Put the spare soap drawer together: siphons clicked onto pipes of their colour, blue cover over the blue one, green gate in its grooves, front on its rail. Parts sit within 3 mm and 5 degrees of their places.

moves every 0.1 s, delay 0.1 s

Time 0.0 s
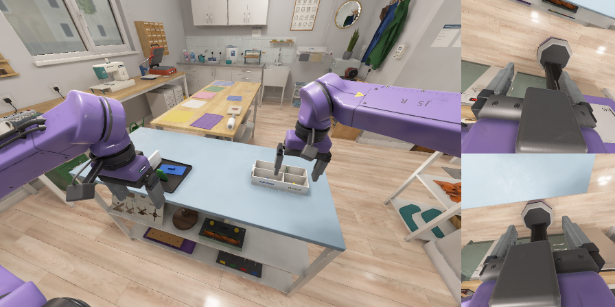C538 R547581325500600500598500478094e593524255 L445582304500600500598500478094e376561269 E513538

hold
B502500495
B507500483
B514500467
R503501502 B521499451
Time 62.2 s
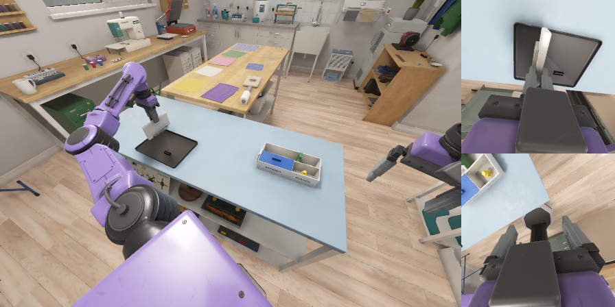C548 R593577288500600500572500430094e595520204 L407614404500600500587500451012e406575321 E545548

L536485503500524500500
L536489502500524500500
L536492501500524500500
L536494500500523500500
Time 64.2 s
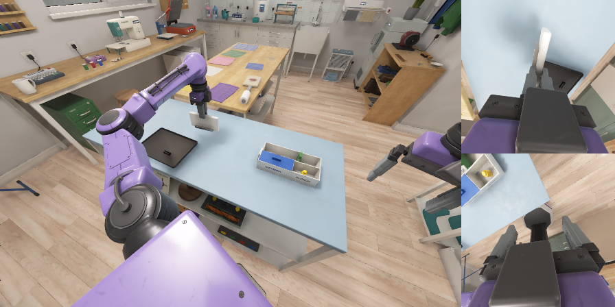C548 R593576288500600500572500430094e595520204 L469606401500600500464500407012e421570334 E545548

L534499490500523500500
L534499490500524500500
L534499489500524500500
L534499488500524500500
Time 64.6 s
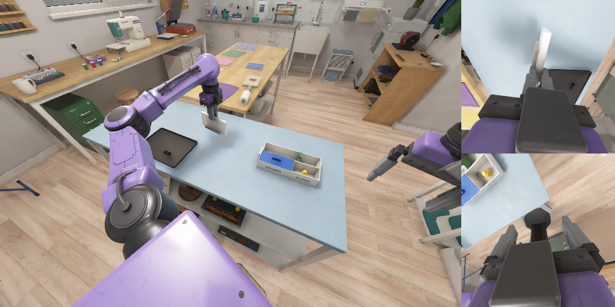C548 R593576288500600500572500430094e595520204 L481606398500600500439500421012e425569337 E545548

L534499488500523500500
L533499487500523500500
L533499487500523499500
L533500486500523499500
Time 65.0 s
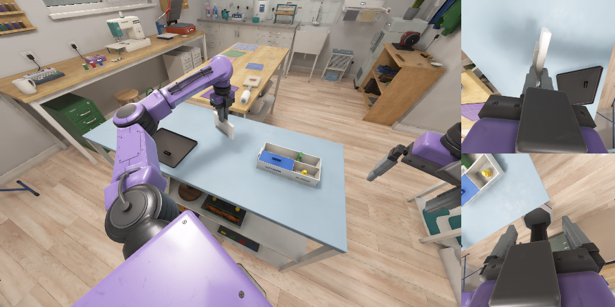C548 R593576288500600500572500430094e595520204 L493606393500600500419500441012e430569339 E545548

L533500486500523499500
L533500485500523500500
L532500485500523500500
L532500485500523500500e519503506
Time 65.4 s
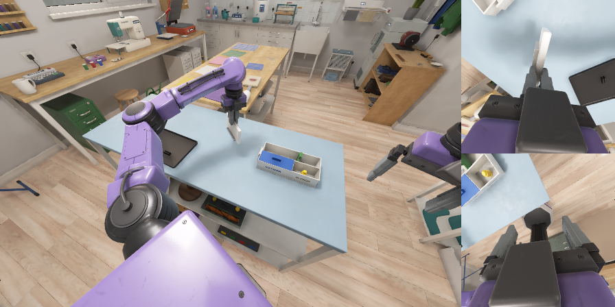C548 R593576288500600500572500430094e595520204 L504606389500600500406500466012e436568341 E545548

L532500484500524500500
L532501484500524500500
L532502483500523500500
L531503483500523499500
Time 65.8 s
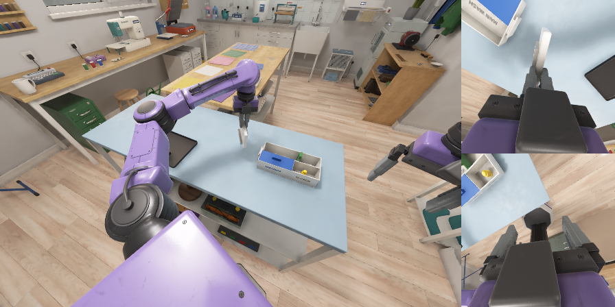C548 R593576288500600500572500430094e595520204 L516606383500600500400500494012e443568344 E545548

L531503482500523499500
L531505482500523499500
L530507482500523500500
L527511484500520500500e520510503
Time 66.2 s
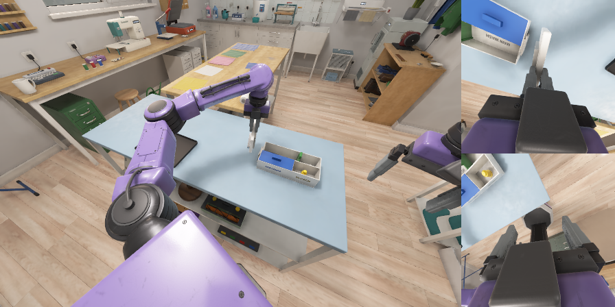C548 R593576288500600500572500430094e595520204 L528608377500600500403500526012e452569345 E545548

L522513486500517500500e516511502
L513511491500511500500e509509501
L506506496e503504500
Le501500500
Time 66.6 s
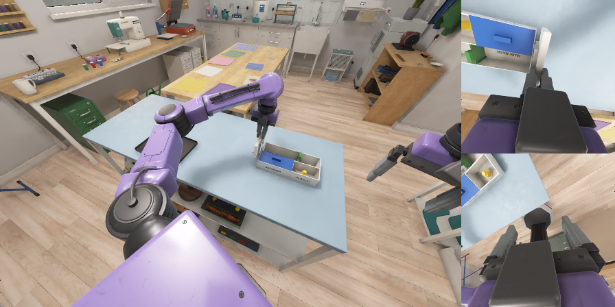C548 R592577288500600500572500430094e595520204 L533612373500600500408500540012e455572346 E545548

hold
hold
hold
L500502499
L500504499
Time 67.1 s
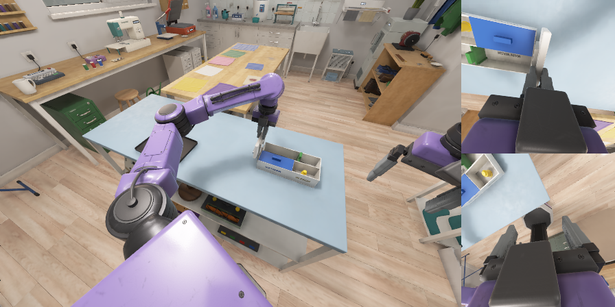C548 R593576288500600500572500430094e595520204 L534613373500600500409500541012e456572346 E545548

L500506500
L500506500
L500506500
L500506500
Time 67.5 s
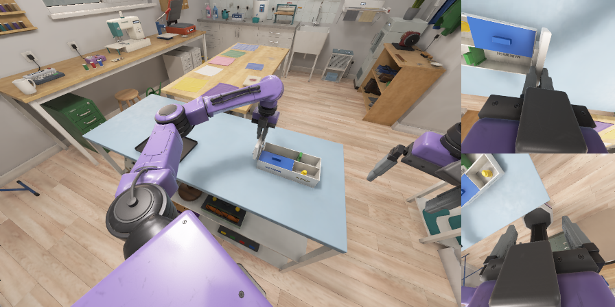C548 R593576288500600500572500430094e595520204 L534614373500600500409500541012e456573346 E545548

L500507500
L500507500
L499507499
hold
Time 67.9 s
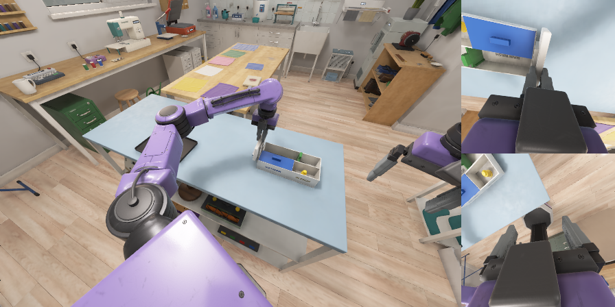C548 R593576288500600500572500430094e595520204 L534617373500600500409500541012e455574346 E545548

hold
hold
L500508500
L500517500
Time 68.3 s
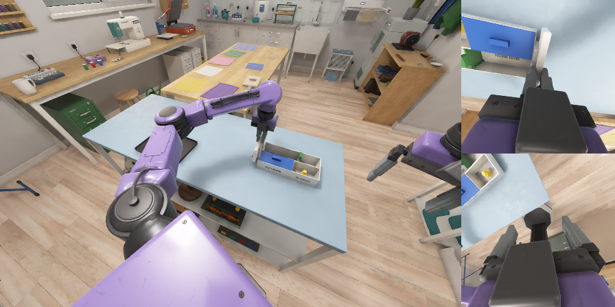C548 R593576288500600500572500430094e595520204 L534618373500600500409500541012e455574346 E545548

L500525500
L500528500
L499525500e498514499
L499520499e498511499
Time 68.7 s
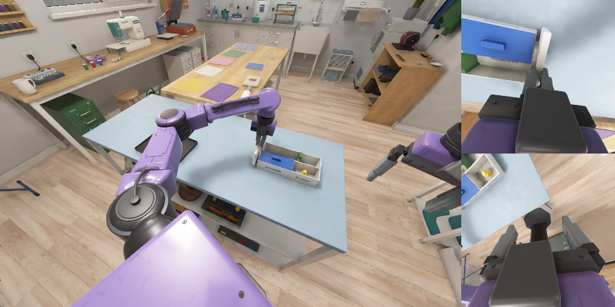C548 R593576288500600500572500430094e595520204 L534625373500600500409500541012e455577346 E545548

L499512499
hold
hold
hold
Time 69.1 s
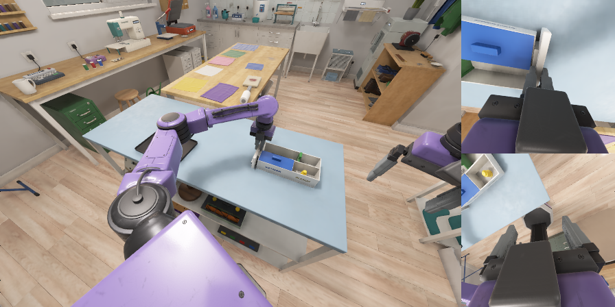C548 R593576288500600500572500430094e595520204 L534631373500600500409500541012e454580345 E545548

hold
hold
hold
L500501500500500500511
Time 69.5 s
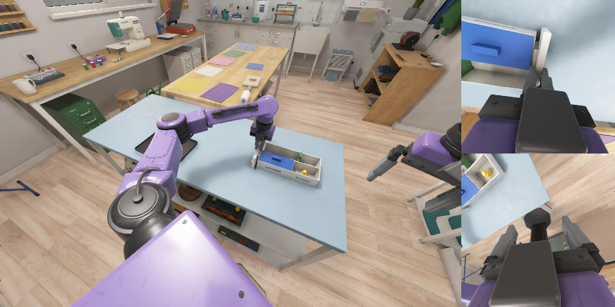C548 R593576288500600500572500430094e595520204 L534631373500600500409500541012e454580346 E545548

hold
hold
hold
L500495500
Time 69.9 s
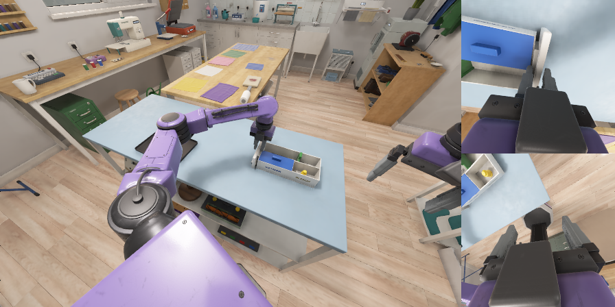C548 R593576288500600500572500430094e595520204 L534631373500600500409500541023e454580346 E545548

L500487500
L500474500
L500462500
L500453500500500500527
